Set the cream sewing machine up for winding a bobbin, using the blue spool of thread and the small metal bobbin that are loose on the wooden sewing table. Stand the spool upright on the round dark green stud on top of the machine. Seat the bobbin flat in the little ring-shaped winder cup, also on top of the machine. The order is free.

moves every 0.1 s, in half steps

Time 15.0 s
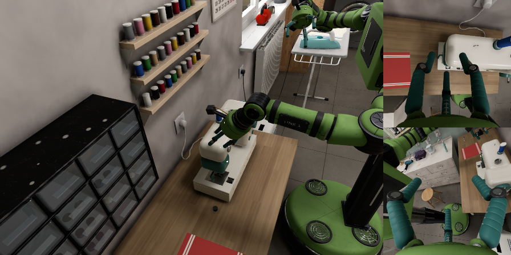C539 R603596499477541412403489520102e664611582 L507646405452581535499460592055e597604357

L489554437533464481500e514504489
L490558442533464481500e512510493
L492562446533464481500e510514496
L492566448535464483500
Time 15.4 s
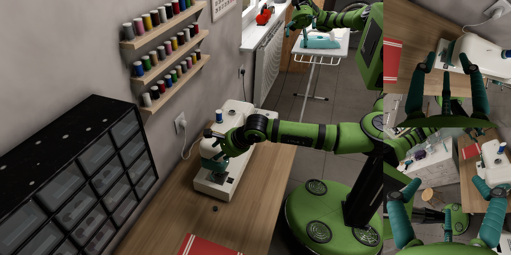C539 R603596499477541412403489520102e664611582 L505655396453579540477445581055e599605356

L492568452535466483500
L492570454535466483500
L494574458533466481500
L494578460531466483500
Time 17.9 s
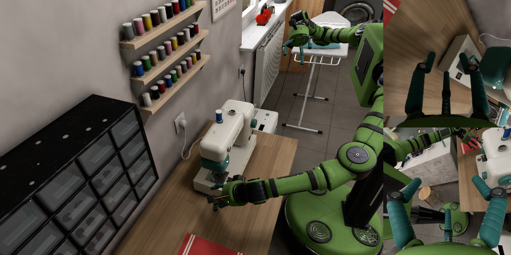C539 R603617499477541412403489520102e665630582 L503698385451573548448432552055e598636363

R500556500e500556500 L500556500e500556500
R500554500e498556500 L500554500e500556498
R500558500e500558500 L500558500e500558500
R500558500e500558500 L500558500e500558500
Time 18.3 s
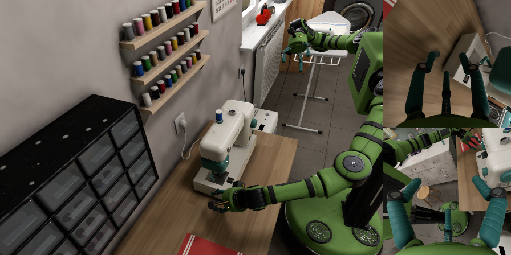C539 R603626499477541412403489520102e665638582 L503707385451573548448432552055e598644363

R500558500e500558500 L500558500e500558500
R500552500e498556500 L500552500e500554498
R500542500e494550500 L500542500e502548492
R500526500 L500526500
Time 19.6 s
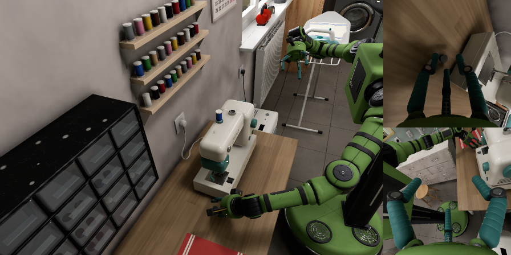C539 R602635499477541412403489520102e664649582 L501719387451573548448431551041e595657367

L483526519
hold
L496508506500500500500
hold
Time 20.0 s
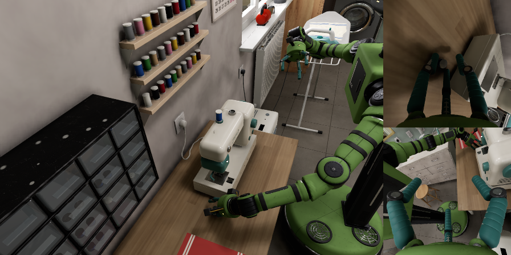C539 R602635499477541412403489520102e664649582 L499722389452573548447432551041e592658372

hold
hold
hold
hold
L500502500500500500480
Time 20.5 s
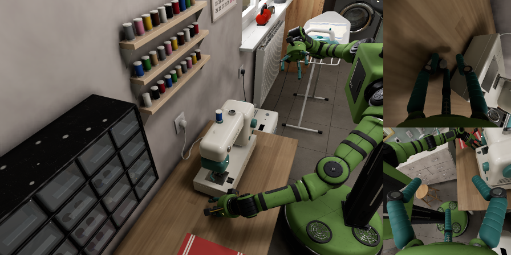C539 R602635499477541412403489520102e664649582 L499722389452573548448432551041e592658372

hold
hold
hold
L500490498
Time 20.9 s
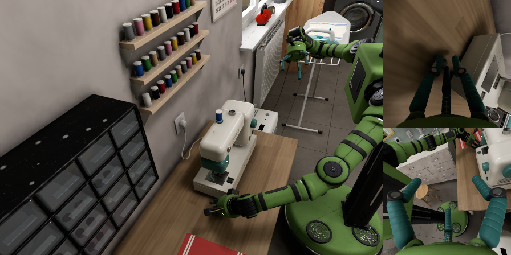C539 R602635499477541412403489520102e664649582 L499723389452573548448432551024e592658372

L498472496
L498442494500500500507
L496410494
L498382494498502500500
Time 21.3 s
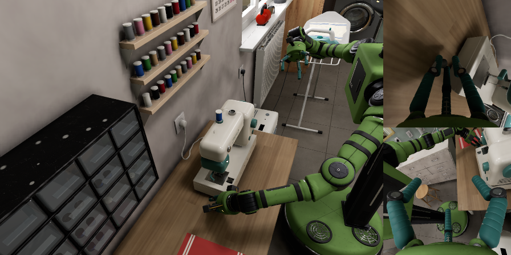C539 R602635499477541412403489520102e664649582 L498714389451573548448432551024e593656369

L498366496496504498500
L502356500496504496500
L504354502496504496500
L506354508496504496500e499436474
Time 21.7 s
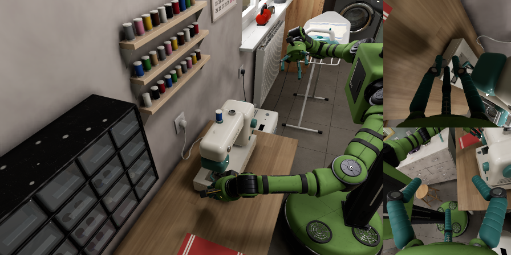C539 R602635499477541412403489520102e664649582 L498692389454575548448434553024e595647362

L507354512496506496500e499438482
L511356520496506496500
L515356529496506496500
L520360541496504496500
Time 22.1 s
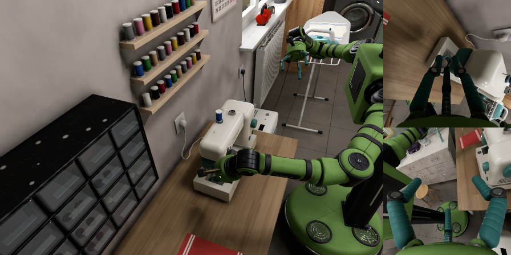C539 R602635499477541412403489520102e664649582 L500671392456577547448436556024e594638360

L524364551494504496500
L529372565494504496500
L535382578496506496500
L540396592496506496500
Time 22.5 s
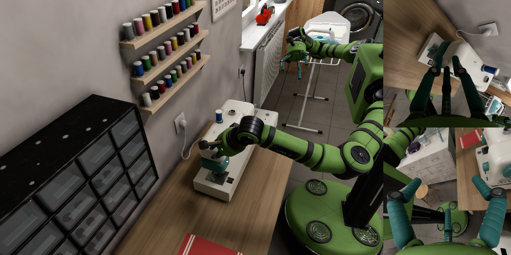C539 R603635499477541412403489520102e664649582 L504651401459579546448438559024e592632361

L546412604496506496500
L551428614496506496500e477476525
L555446624496506496500e477480527
L557464628494504496500e477486531
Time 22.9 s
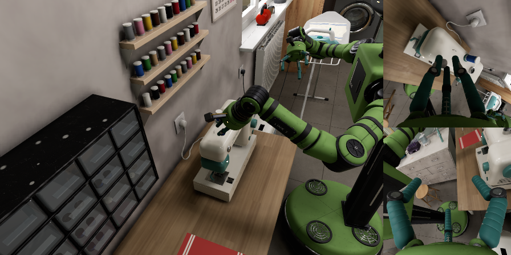C539 R602635499477541412403489520102e664649582 L512640419462581545448441562024e589628364

L559480633496504496500e472492537
L560494635496506496500e468496545
L560506635496506496500e470500545
L559514633496506496500
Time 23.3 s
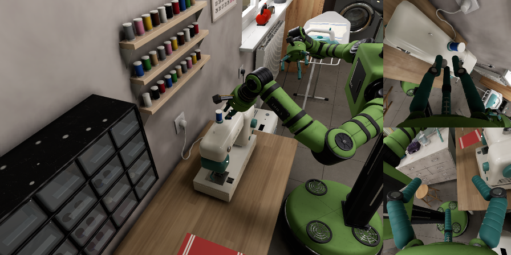C539 R602635499477541412403489520102e664649582 L521639439465583544449443565024e585627370

L557522626496504496500
L549522610
L540522588
L528516559
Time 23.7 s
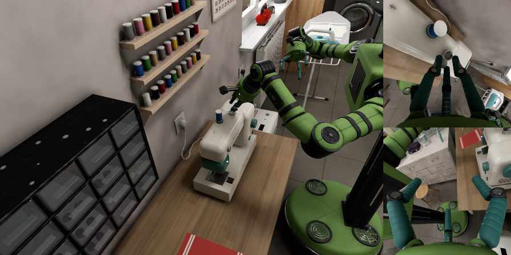C539 R602635499477541412403489520102e664649582 L528642455466584543449445566024e580628378

L515510533
hold
hold
hold
hold
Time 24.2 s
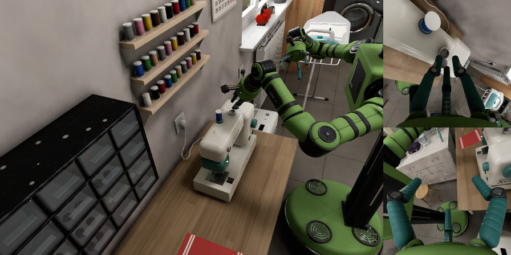C539 R603635499477541412403489520102e664649582 L529643458467584544449445566024e579629380

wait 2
L492506512
L483514523
L477528533
L477538535
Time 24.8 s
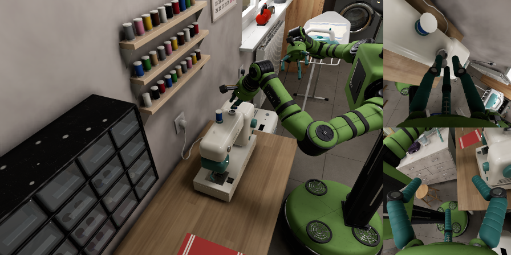C539 R603635499477541412403489520102e664649582 L528645461467584544449445566024e578629382

L483540525
L489534516
L496526504
L498522500
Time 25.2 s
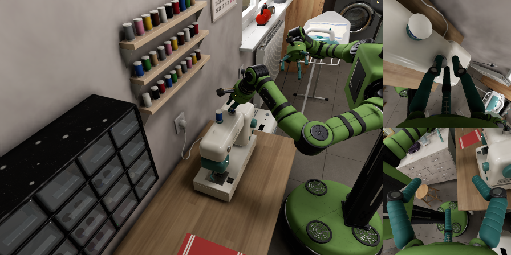C539 R602635499477541412403489520102e664649582 L525650464467584543449445566024e577632385

L500514500
hold
hold
hold
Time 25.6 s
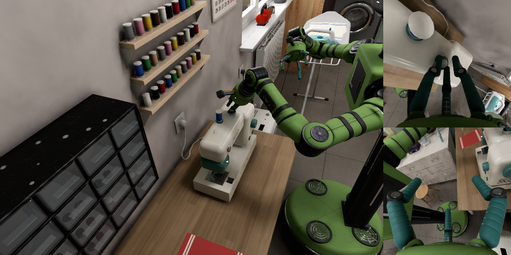C539 R602635499477541412403489520102e664649582 L525652464467584544449445566024e578632384

L500502500500500500520
hold
hold
hold
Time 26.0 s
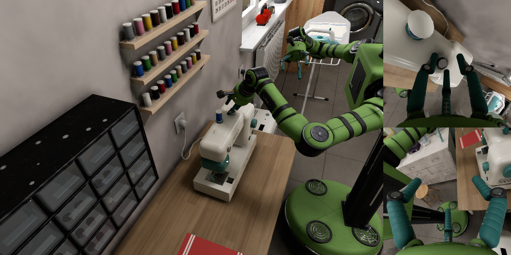C539 R603635499477541412403489520102e664649582 L526652464467584544449445566044e578633384

L500490498
L504474494
L513450485504500502500
L523426469510500506500
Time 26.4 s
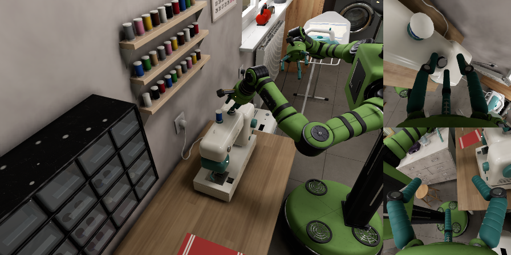C539 R602635499477541412403489520102e664649582 L526649463466583544449445566044e578632384

L538416450516500511500
L551422432519500515500
L553438430519500515500
L547458440515500513500
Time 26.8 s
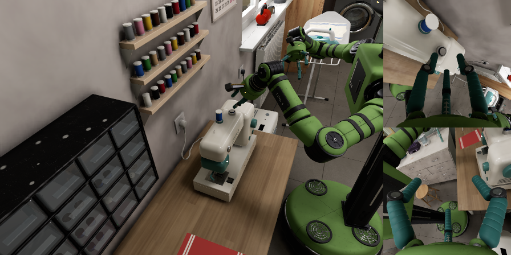C539 R603635499477541412403489520102e664649582 L532638455461577551453436561044e583630373

L534474457
L519486477506502504500
hold
hold
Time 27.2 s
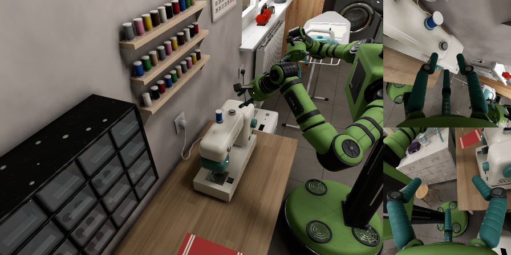C539 R603635499477541412403489520102e664649582 L536634449458573554455432558044e588630366

hold
hold
hold
hold
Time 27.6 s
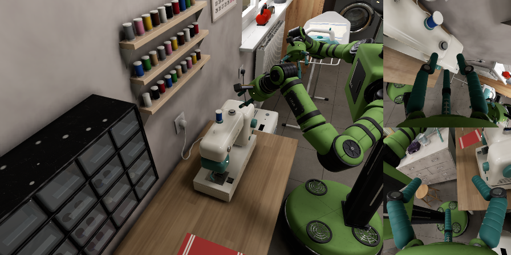C539 R603635499477541412403489520102e664649582 L536634449459573555456431558044e588630366

hold
hold
hold
hold
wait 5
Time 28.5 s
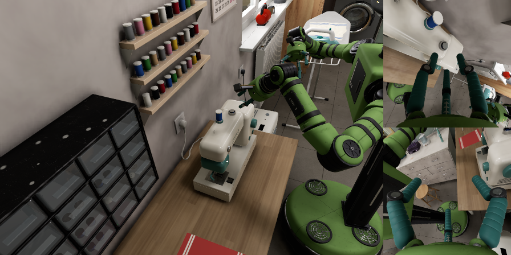C539 R602635499477541412403489520102e664649582 L536634449459573555456431558044e588630366

done
